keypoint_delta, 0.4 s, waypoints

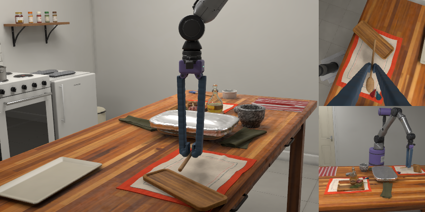R 100 458 1318, -2 100 -6, -96 0 29, 9. Camera 532, 0 22 97, 100 2 0

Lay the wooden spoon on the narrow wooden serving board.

R475500413508500516515501492
